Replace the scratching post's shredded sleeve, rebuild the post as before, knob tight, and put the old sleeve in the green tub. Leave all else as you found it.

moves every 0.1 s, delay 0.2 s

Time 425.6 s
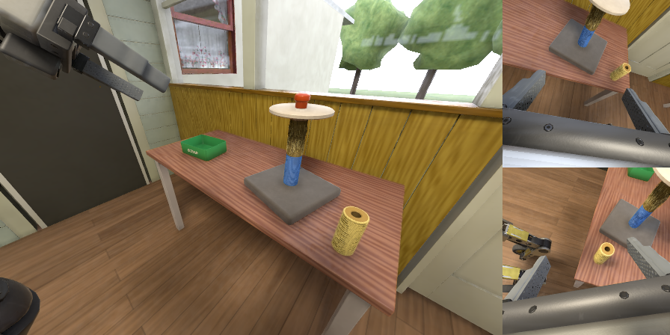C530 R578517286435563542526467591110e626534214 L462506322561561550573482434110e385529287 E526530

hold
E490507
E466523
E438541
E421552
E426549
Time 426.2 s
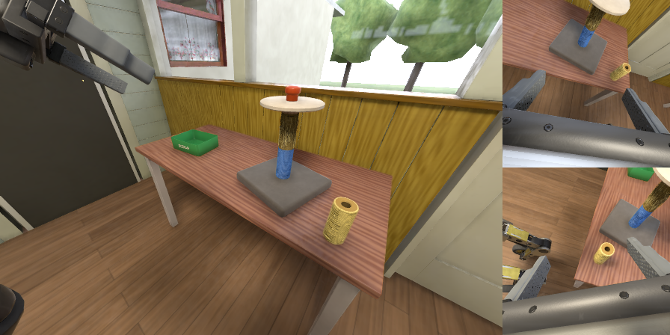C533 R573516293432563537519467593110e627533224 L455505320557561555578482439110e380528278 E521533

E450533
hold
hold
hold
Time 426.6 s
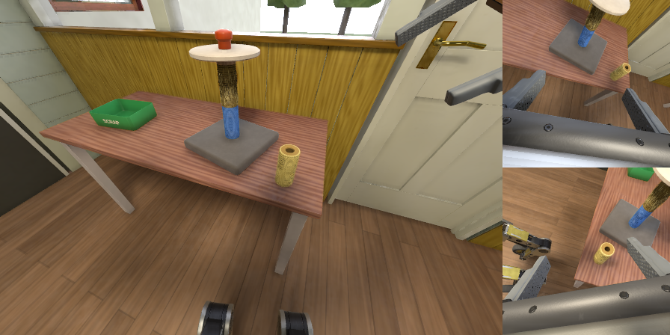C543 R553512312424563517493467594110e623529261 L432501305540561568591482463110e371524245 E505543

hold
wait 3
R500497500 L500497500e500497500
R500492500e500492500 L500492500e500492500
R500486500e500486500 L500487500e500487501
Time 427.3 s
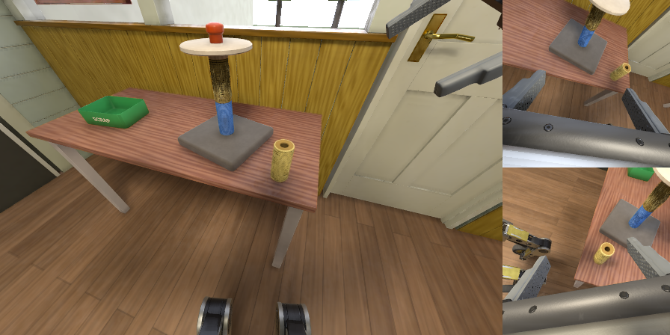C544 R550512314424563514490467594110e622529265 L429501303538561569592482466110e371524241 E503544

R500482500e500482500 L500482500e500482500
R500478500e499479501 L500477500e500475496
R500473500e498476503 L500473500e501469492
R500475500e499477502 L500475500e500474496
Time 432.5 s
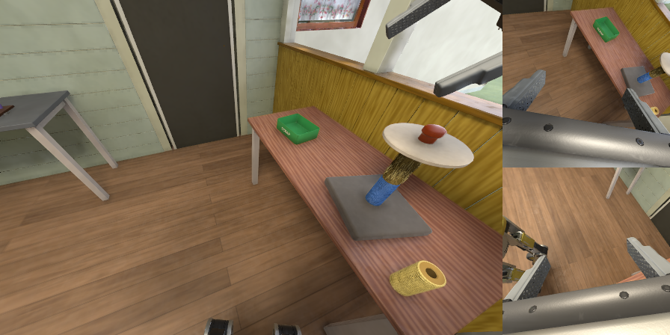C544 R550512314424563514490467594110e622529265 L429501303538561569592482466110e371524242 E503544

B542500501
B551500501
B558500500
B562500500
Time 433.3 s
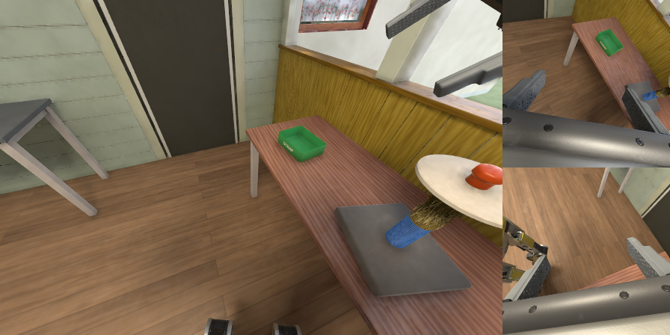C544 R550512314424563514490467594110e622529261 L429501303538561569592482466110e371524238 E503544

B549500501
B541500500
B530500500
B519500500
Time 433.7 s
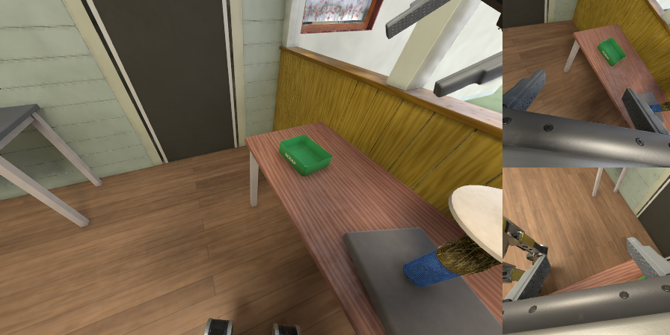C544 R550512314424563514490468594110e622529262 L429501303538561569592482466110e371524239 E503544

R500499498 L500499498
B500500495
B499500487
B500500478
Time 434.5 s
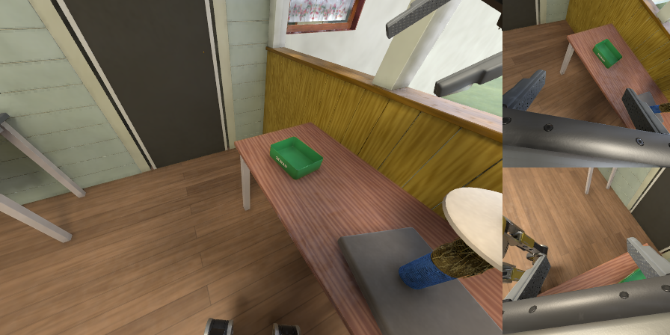C544 R550512314424563514490467594110e622529265 L429501303538561569592482466110e371524241 E503544

B500500439
B500500434
B500500429
B500500425
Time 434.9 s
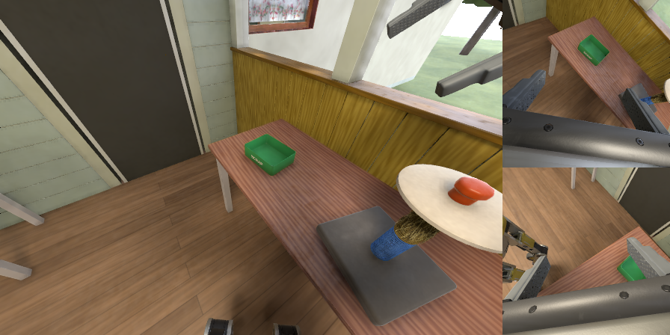C544 R551512313424563514490467594110e622529265 L430501304538561569592482466110e371524241 E503544

L501500500 B500500422
B500500421
B500500420
B500500420
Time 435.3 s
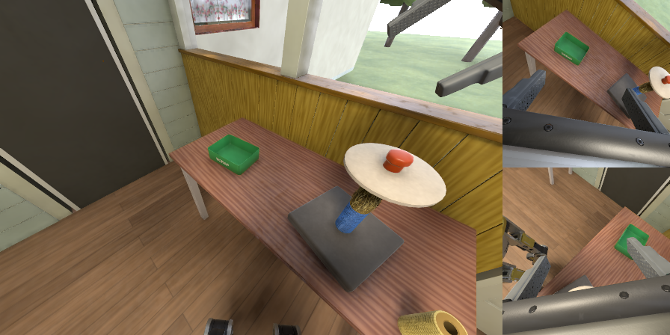C544 R551512313424563514490467594110e621529268 L430501304538561569592482466110e371523237 E503544

B500500422
B500500425
B500500428
B500500432
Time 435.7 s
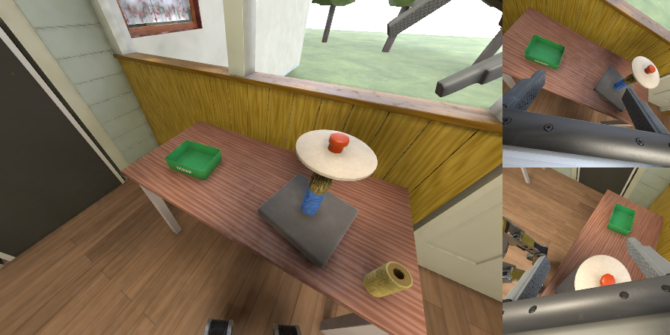C544 R551512313424563514490467594110e621529268 L430501304538561569592482466110e371523237 E503544

B500500437
B500500443
B500500451
L499500500 B500500458
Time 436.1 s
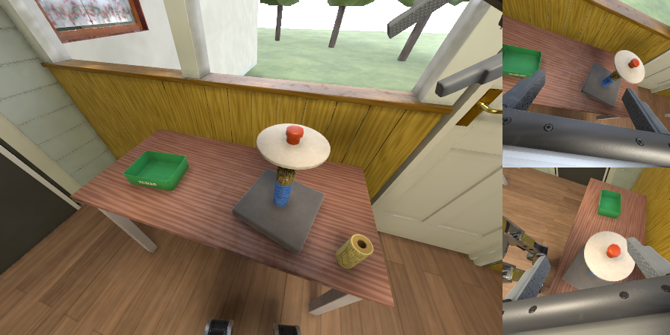C544 R551512313424563514490467594110e622529265 L430501304538561569592482466110e371523241 E503544

B500500466
B500500475
L499500499 B500500484
R499500500 B500500493
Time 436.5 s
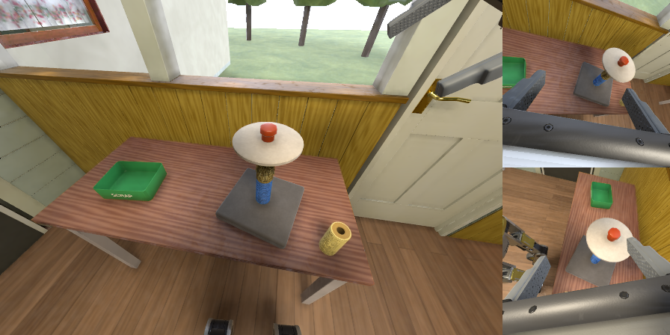C544 R551512313424563514490467594110e622529266 L430501304538561569592482466110e371524240 E503544

hold
hold
hold
hold
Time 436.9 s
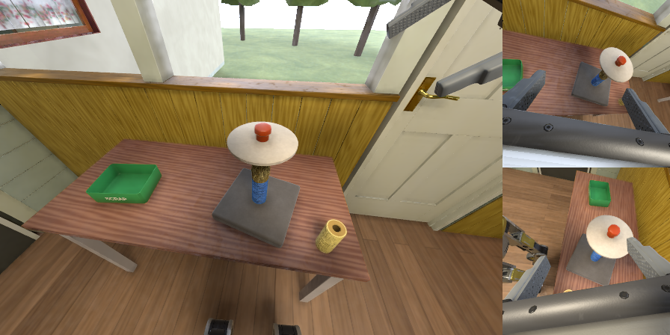C544 R550512313424563514490467594110e622529265 L429501303538561569592482466110e371524241 E503544

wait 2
Le499497495
hold
Le500494489
Le501491484
Le501491479
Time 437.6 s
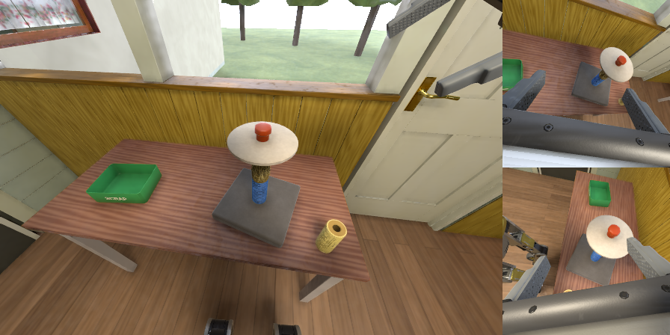C544 R550512313424563514490467594110e622529265 L429501303538561569592482466110e371523240 E503544

R500502500499501501460 L501504501500501501475e501494485
R499505501496502502460 L502511503501503504500e500502497
R498509503492503504461 L503521506502505507500e499508498
R497513504489505506500 L504530509502508510500e500504488
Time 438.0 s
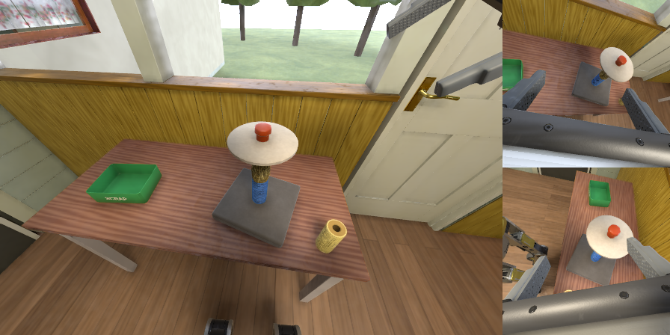C544 R550512313423563514491468594099e622529265 L429502304538562569592483465108e371520233 E503544

R497515504487507508500 L507535512502509513500e500500489
R497516504486507509500 L513538514501510514500e499503510
R497516505486507508500 L519535517499511513500
R497514505487506507500 L522527517497510511500
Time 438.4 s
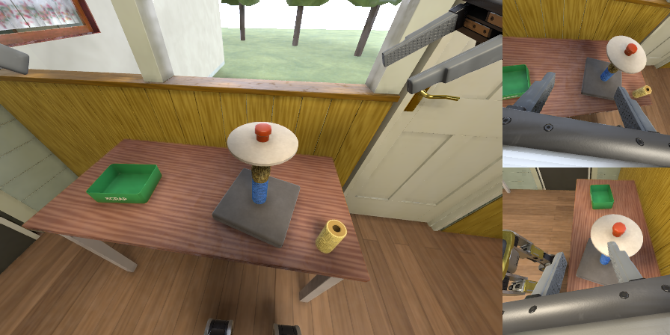C544 R549517315419558511500482598060e623532262 L432514307536565567589497455085e372522230 E503544

R497512504489505506500 L524521516495508509500e509528579
R497512504489505506500 L528518517494507509500e520524580
R497514505488507508500 L536518520493509510500e532513578
R497516505486507509500 L543517522491510511500e539503572
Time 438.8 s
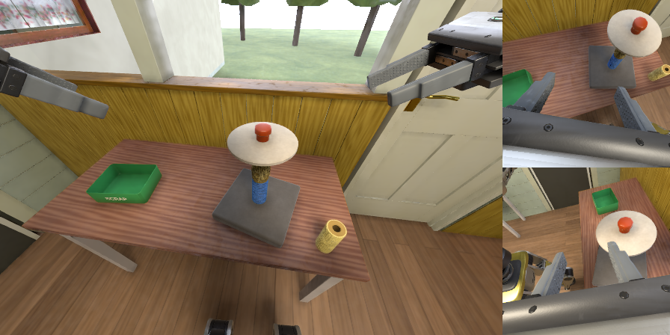C544 R548523317414551508509501600060e625535259 L440526314534572560582509443085e373530254 E503544

R497517505485507509500 L546516523490510511500e540489559
R497517506485508509500e501505495 L546515523490510511500e538478545
R496517506485508509500 L545513522490509510500e538472536
R496516505485507509500 L545511522489509509500e543473533
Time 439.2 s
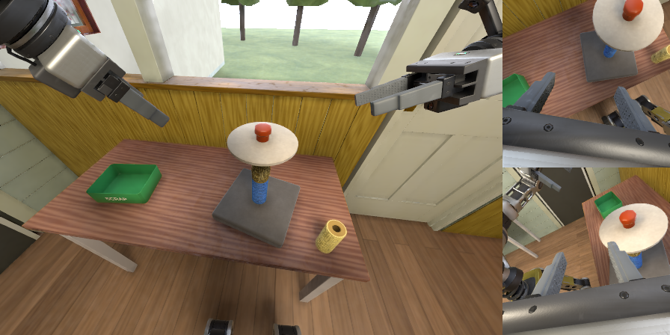C544 R546529319409542507518522596060e625539256 L456533323529584546571513431085e388532285 E503544

R497516505485507509500 L546511522489509509500e546474529
R497517506485507508500 L546511523489509509500e551478526
R497517506485507508500 L546511523489509509500e556479522
R497517507485508509500 L545511522489508508500e560483518
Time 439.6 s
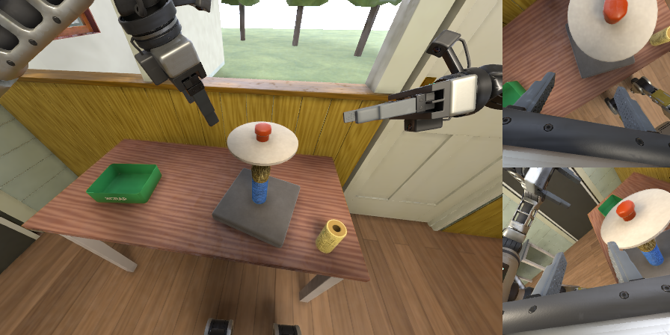C544 R545536321405531509523546585060e626541253 L476539333519594528559512420085e407520300 E503544

R497517507485508509500 L544509522490508508500e565486513
R497517507485507509500 L540508520491508507500e563487506
R498517507485507509500 L530506515493506505500e551492501
R497517506485508509500 L519504510496503502500
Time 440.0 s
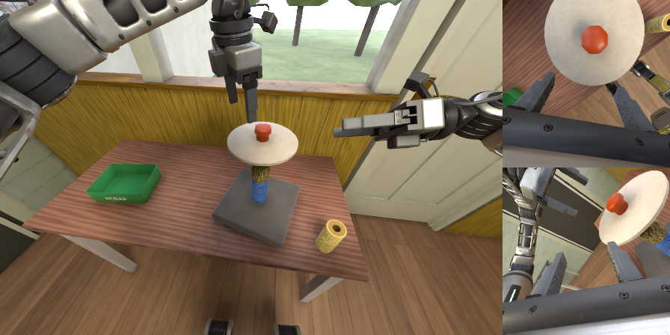C544 R543545324403520515525570567060e626544251 L498544344505600508545504411085e434512308 E503544

R497517506485508509500 L509502505498502500500
R497517507485507508500
R497517508485507508500 L500500500500500499500
R497518507485508509500
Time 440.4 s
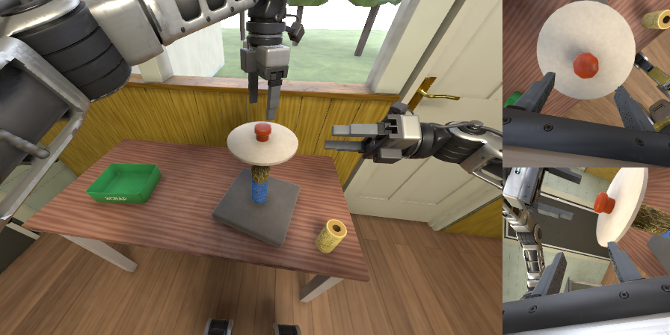C544 R542553327403510523520587546060e626547250 L507546349499600500540500408085e451510308 E503544

R498518507485508509500
R498517507485507509500
R498517507485507508500
R498516506487506507500
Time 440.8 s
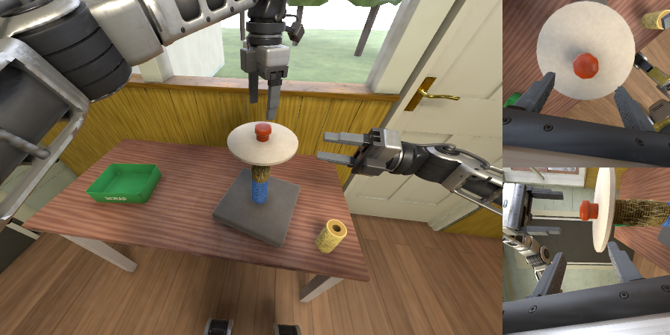C544 R541560331405504532511597522060e625551249 L507546349500600500540500408085e450510308 E503544

R499512504491505506500
R500508503494504504500
hold
R499500500499500500500
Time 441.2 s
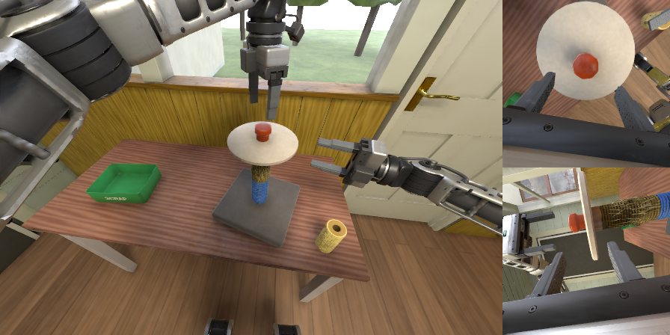C544 R540567333408500540501600503060e624555248 L507546349500600500540500408085e450510308 E503544

hold
hold
L501504501500508500500
L502510502500516500481
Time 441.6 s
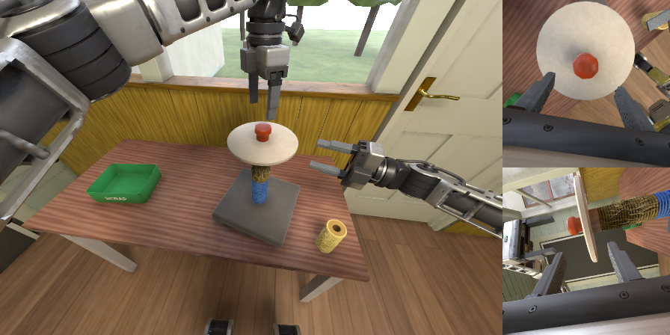C544 R540568334409500542500600500060e624555248 L507546349500600500540500408085e450510308 E503544

L503519503500519500500
L504528504500519500500
L503533503500519500500
L501533501500519500500
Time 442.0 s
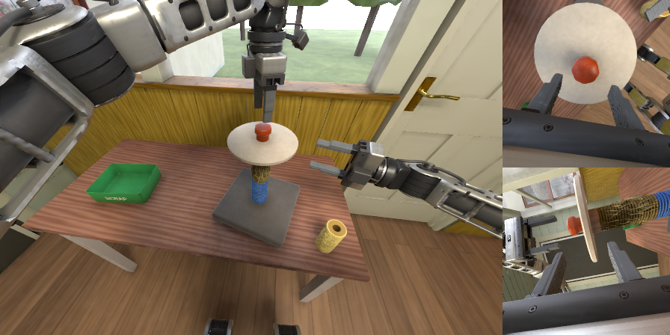C544 R540568334409500541500600500060e624555248 L508550349500600500521500402066e450512309 E503544

L499525500500519500500
L500516500500521500500
L500507500500533500500
L500502500500545500500
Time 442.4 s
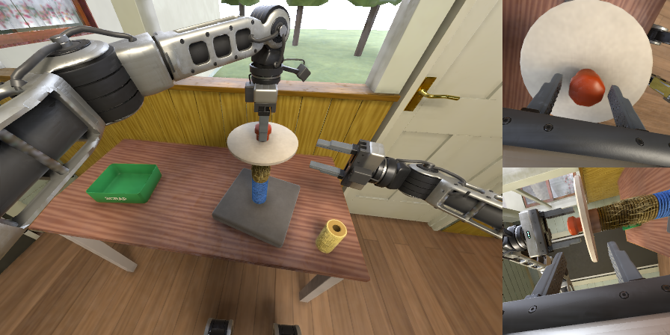C544 R540568333409500541500600500060e624555248 L508564350500600500492500400066e449519310 E503544

L500500500500550500500
L500500500500552500500
L500500500500552500500
L500500500499552500500
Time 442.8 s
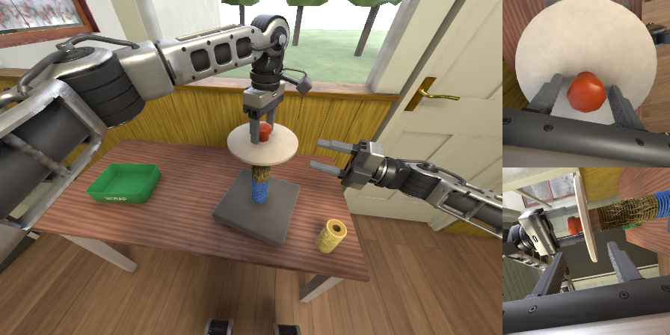C544 R540568334409500541500600500060e624555248 L508566350500600500436500423066e449521311 E503544

L500500500499552500500
L500500500500552500500
L500500500500552500500
L500500500500548500500
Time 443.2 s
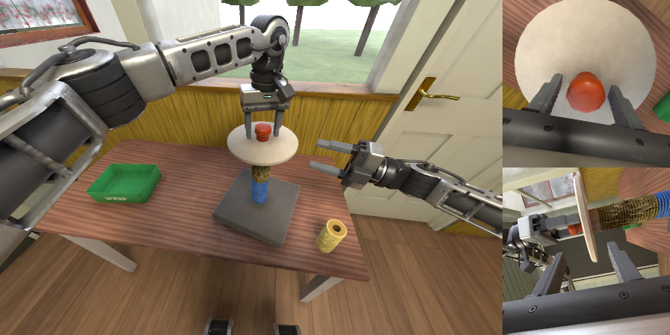C544 R540568334409500541500600500060e624555248 L508566350500600500402500482066e449521311 E503544

L500500500500529500500
L500500500500510500500
hold
L500500500500500500460
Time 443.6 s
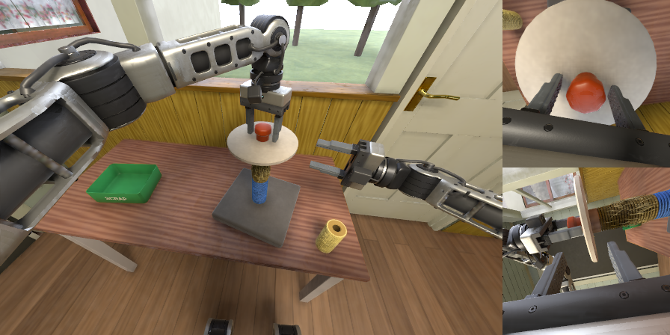C544 R540568334409500541500600500060e624555248 L508566350500600500416500554066e449521311 E503544

L500500500500500500460
L500500500500500500460
L500500500500500500490
L500500500500500500490
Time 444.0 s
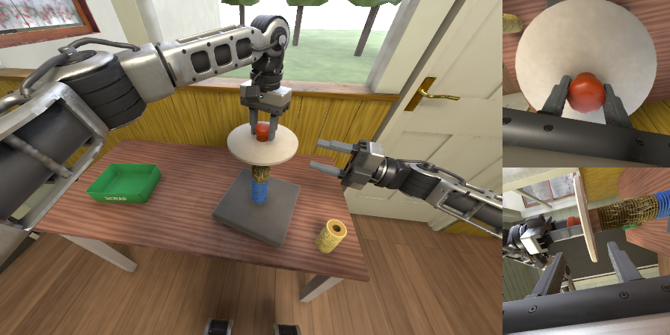C544 R540568334409500541500600500060e624555248 L508566350500600500416500555044e449521311 E503544

L500500500500500500490
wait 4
L500499500500477500500
L500499500500454500500
L500499500500446500500
L500499500500446500500
L499499500500445500500
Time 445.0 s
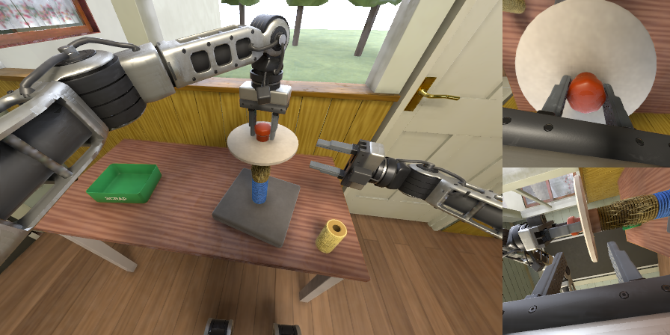C544 R540568333409500541500600500060e624555248 L508566350500600500403500524044e449521311 E503544

L499499500500445500500
L499499500500446500500
R500500500 L500499500500446500500
L499499500500445500500
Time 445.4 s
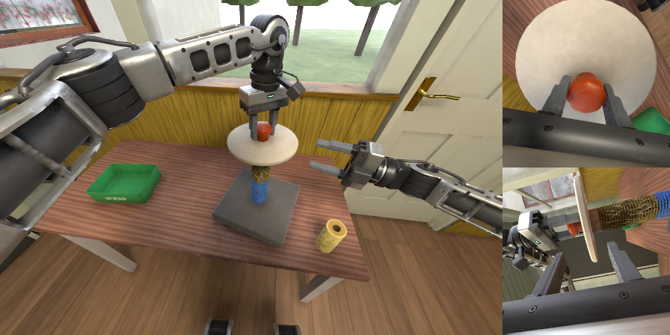C544 R540568333409500541500600500060e624555248 L508566350500600500417500445044e449521310 E503544

L499499500500445500500
L499499500500446500500
L499499500500446500500
L499499500500446501500
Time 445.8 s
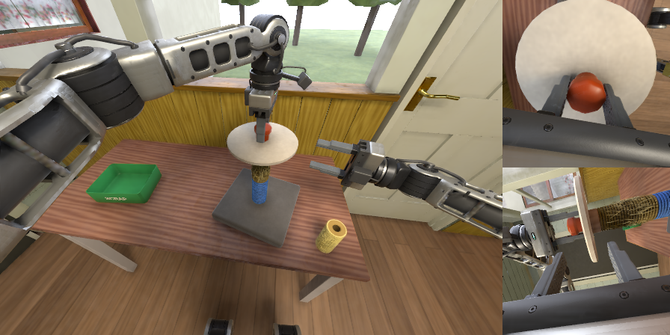C544 R540568334409500541500600500060e624555248 L508566350500600500484500401044e449520310 E503544

L499499500500445501500
L499499500500445500500
L499499500500446500500
L499499500500446500500
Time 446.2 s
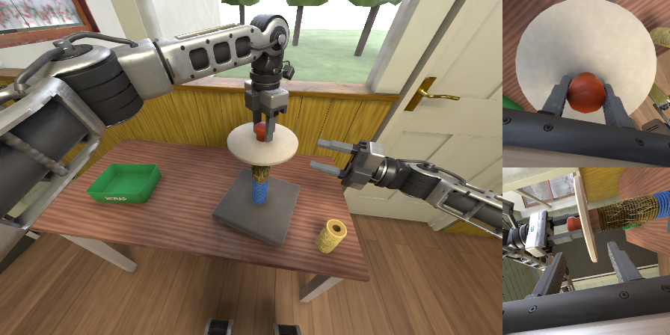C544 R540568334409500541500600500060e624555248 L508566350500600500562500421044e449520310 E503544

L499499500500445500500
L499499500500445500500
L500499500500446500500
L500499500500446500500
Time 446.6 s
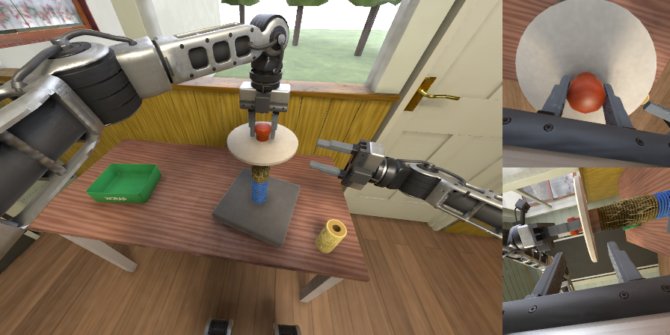C544 R540568334409500541500600500060e624555248 L508565350500600500600500492044e448519310 E503544

L500499500500446500500
L499499500500446500500
L499499500500445500500
L500499500500445500500
